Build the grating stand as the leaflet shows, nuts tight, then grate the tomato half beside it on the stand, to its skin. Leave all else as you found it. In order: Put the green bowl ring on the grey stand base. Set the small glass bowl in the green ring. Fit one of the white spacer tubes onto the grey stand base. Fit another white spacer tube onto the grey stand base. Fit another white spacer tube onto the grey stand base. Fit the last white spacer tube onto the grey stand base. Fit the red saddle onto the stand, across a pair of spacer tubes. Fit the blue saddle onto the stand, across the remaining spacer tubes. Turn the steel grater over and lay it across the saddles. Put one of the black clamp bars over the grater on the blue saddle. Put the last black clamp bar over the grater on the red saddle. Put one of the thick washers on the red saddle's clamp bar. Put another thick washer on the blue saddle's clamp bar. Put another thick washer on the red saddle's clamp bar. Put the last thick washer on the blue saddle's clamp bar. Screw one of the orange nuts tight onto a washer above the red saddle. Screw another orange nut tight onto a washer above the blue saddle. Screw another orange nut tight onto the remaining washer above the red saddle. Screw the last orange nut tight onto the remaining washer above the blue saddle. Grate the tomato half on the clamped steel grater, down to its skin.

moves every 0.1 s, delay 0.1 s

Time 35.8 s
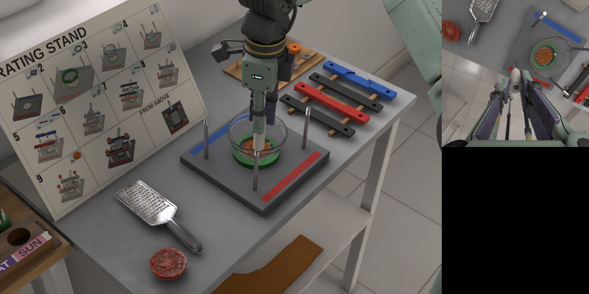C543 R518668450500600500529500596017e577627515

hold
hold
hold
R500501500
R499503500
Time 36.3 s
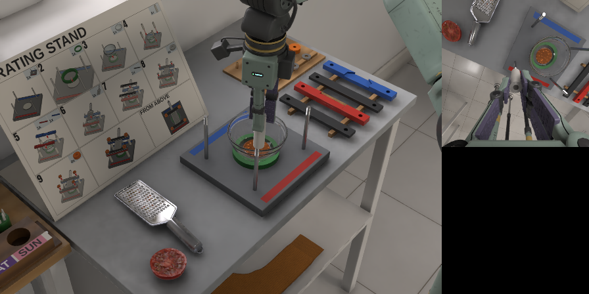C543 R518668450500600500529500596017e577626515

R498504500
R498505500
R499506500
R500506500
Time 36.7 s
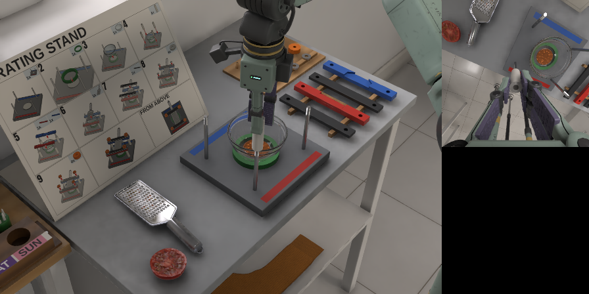C543 R517670450500600500529500596017e577627515

R500506500
R501506500
R501506500
R500505500
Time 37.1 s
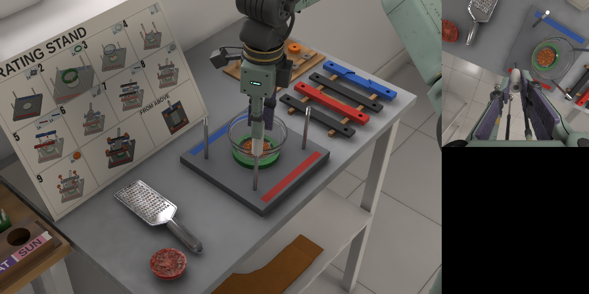C543 R517672450500600500529500596017e577628516

R500505500
R500506499
R500505500
hold
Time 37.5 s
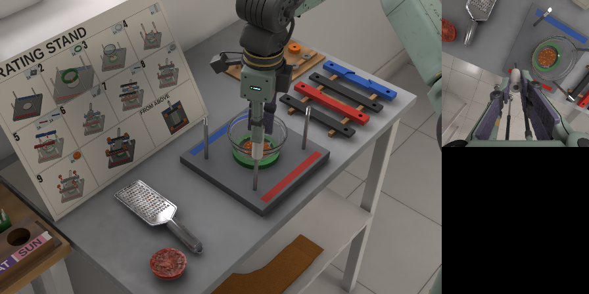C543 R517674450500600500529500596017e577629516

hold
hold
R500507500
R500515500
R500523500
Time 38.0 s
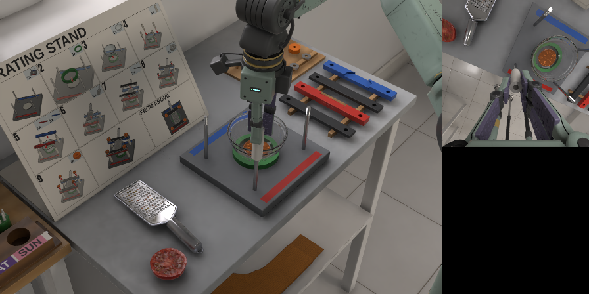C543 R517676450500600500529500596017e577630517

R500529500
R500533500
R500532499
R500525499e497514505
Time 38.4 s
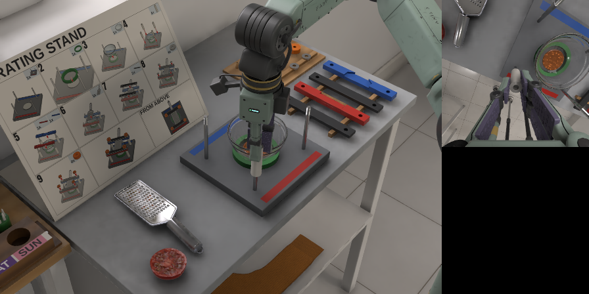C543 R517689450500600500529499596017e576635518

R500518500
R500512500
R500508500
hold
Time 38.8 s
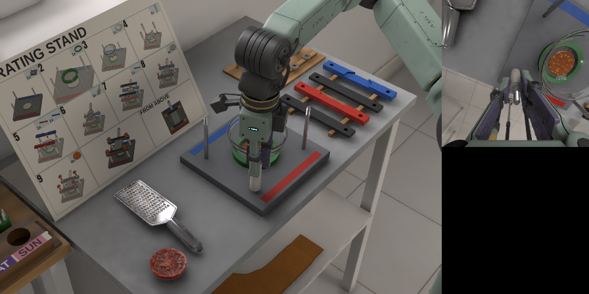C543 R517696450500600500529500596017e575638519

hold
hold
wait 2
R500500500500500500517
hold
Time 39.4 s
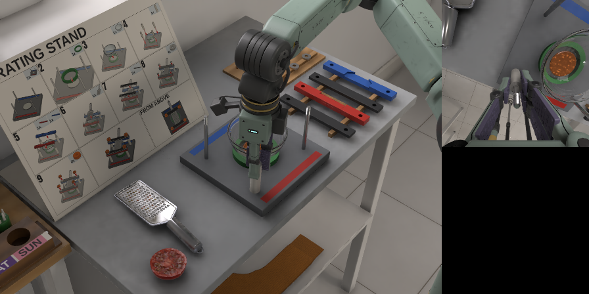C543 R517697450500600500529500596019e575638519

hold
hold
hold
hold
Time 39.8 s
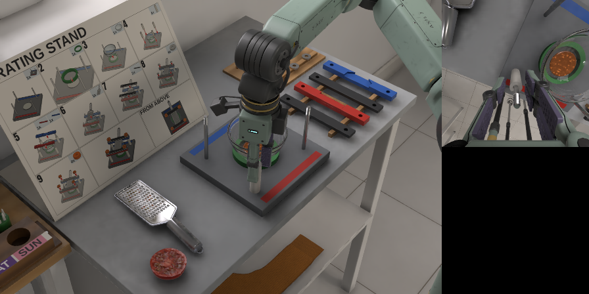C543 R517697450500600500529500596034e575638519

R500496500
R500489500
R500478500
R500467500
R500460508500499500500
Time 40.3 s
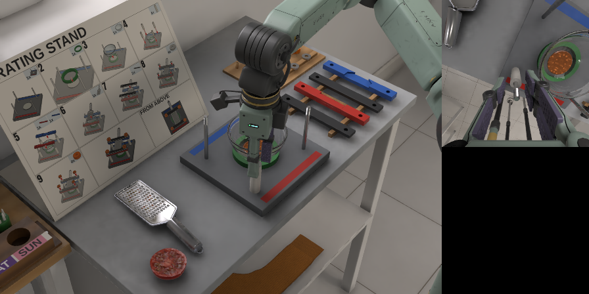C543 R517692450500600500529500596034e575636519

R501461522500498500500
R501471537499497500500
R501485548499495500500
R501497555500494499500
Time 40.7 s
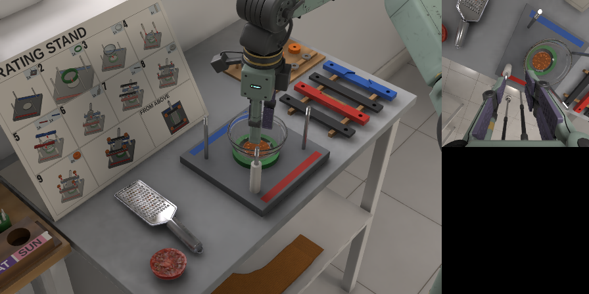C543 R517676461500600499526501597034e585634521

R502501557501494499500e525519515
R502501556501495500500e523515511
R502501557501495500500e529501506
R502501556501494500500e527497503
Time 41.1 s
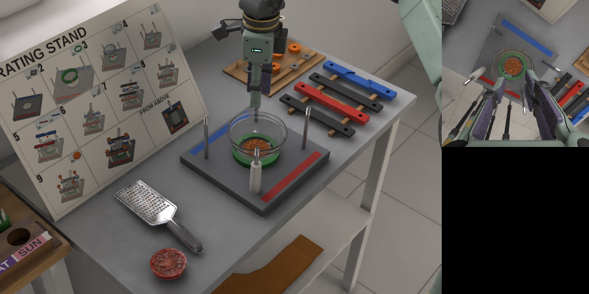C543 R518676484500600499517501598034e596639526

R501500555500494500500
R501502557500494500500
R501504556501495500500e516498501
R502505556501495500500e515494499
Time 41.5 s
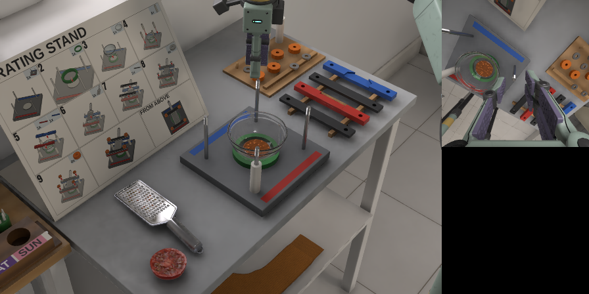C543 R518676508500600499509501600034e604640528

R502507555501494500500
R501511555501494500500
R501514555501495500500
R501515554501495501500
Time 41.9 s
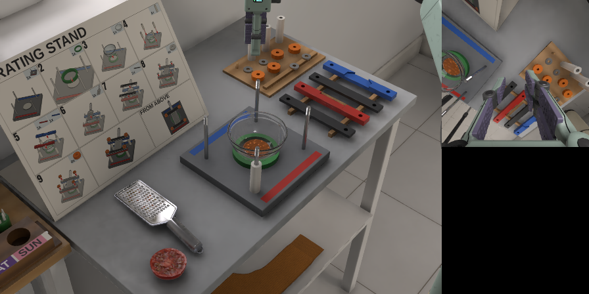C543 R519680531501600499501501600034e606642529

R501517553501495501500
R501519551501495500500
R500519547501495500500
R500516540501496500500
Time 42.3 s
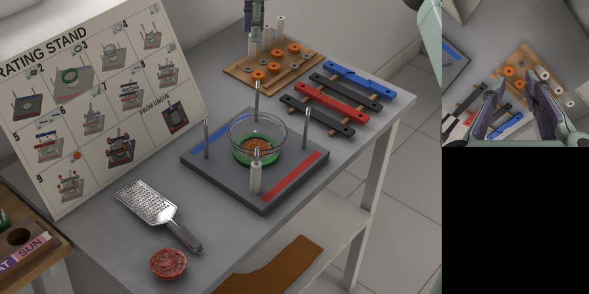C543 R520687553500600499493501600034e603648530

R500513530501497500500
R500508519501498500500
R499503508
hold
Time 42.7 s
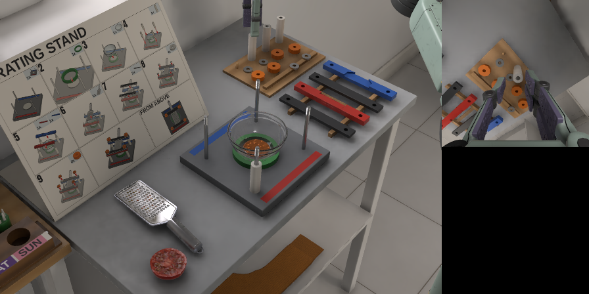C543 R520692564501600499489501599034e601649530

hold
hold
hold
R500504500
R500510500
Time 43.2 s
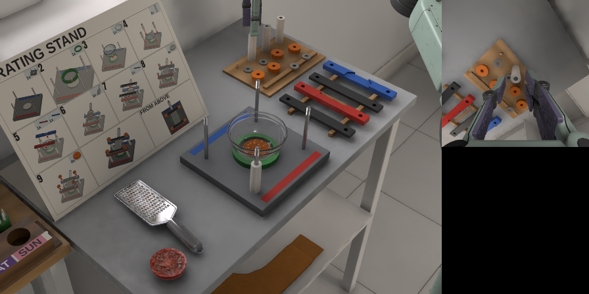C543 R520692564500600500489500599034e601650530

R500515500
R500517500
R500516500
R500513500
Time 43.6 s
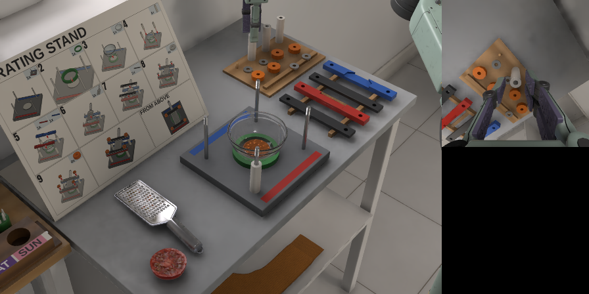C543 R520698565501600500490500599034e602653531

R499507500
hold
hold
R500500500500500501466
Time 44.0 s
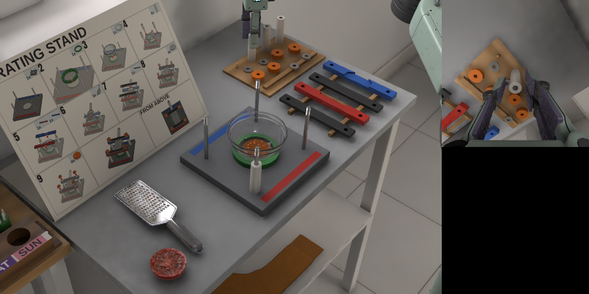C543 R520700565500600500490500599034e602654531

hold
hold
hold
hold
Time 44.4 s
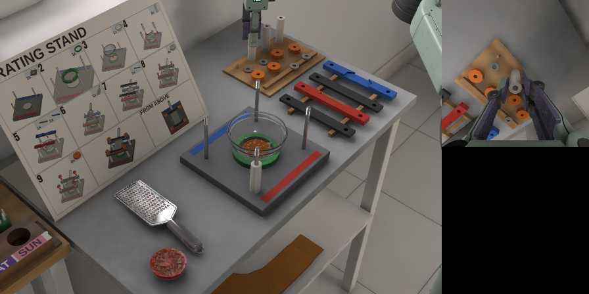C543 R520700565500600500490500599018e602654531

hold
hold
hold
hold
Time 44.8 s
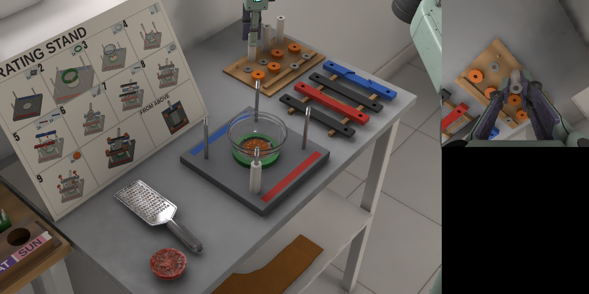C543 R520700565500600500490500599017e602654531

hold
R500492500
R500483499
R499469496
R497460490
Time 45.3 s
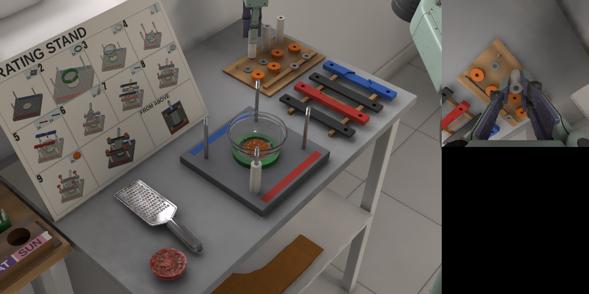C543 R520696564500600500490500599017e602650530

R494457479
R490459467
R487465457
R486470452
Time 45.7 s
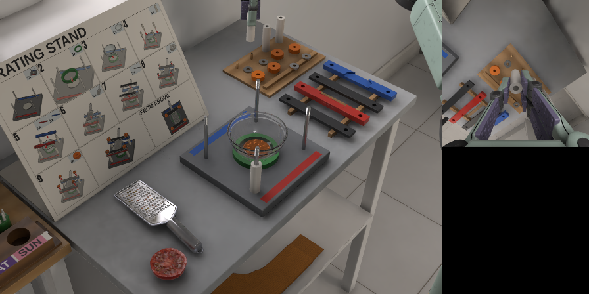C543 R517678554499600500490500599017e600641528

R486476450
R485479447
R484483446
R484486447
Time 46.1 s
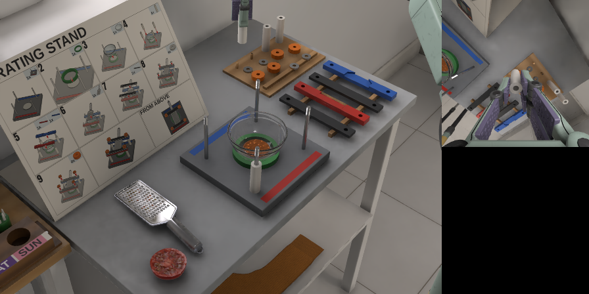C543 R511669535500600500489500599017e597637526

R484491446
R484494445
R484497445e478496493
R484499445
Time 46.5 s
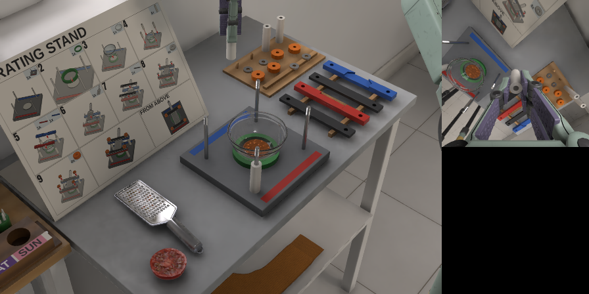C543 R504665509500600500490500599017e588632521

R484500446
R484500446
R484500446
R485501450
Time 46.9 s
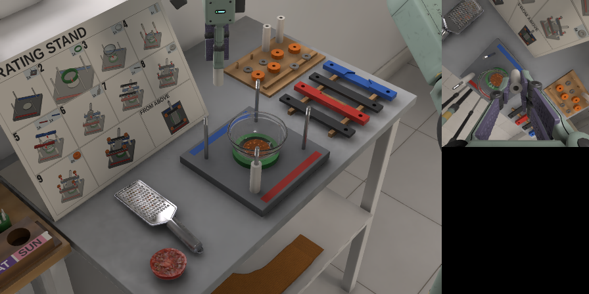C543 R497665486500600500490500599017e577629516

R489506463
R493511478
R497509490
hold
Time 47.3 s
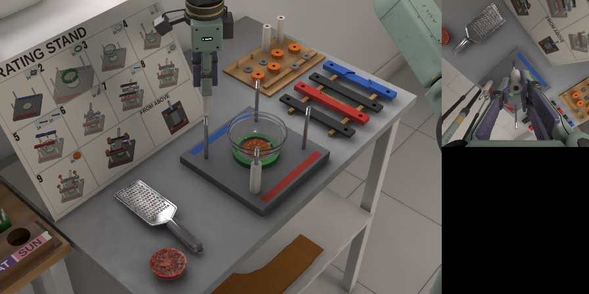C543 R493668472500600500490500599017e571629513

R500500500
hold
hold
R500501500
R500503500
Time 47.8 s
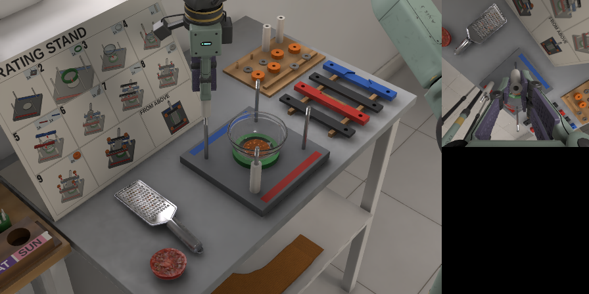C543 R493668472500600500490500599017e571629513

R500505500
R500506500
R500506500
R500506501
